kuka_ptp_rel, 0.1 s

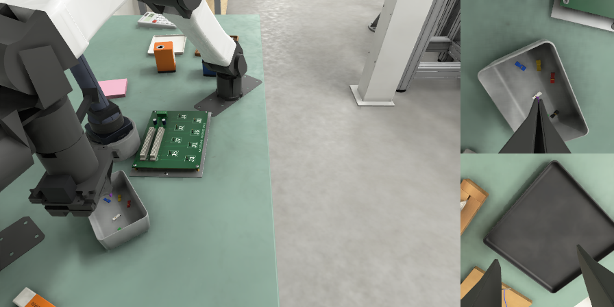R joints 1 25 75 81 92 2, 396 -297 118, -1 -3 -100, 2 100 -3, 75. L joints 76 41 63 77 90 24, 140 -95 63, -1 0 -100, 79 62 0, 1. Camera 497 -204 438, -47 54 -70, 77 64 -2

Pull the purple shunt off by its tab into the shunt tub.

L: PTP_REL {A1 0.00, A2 0.19, A3 0.04, A4 -0.21, A5 0.00, A6 0.00}
L: GRIP(0.0)
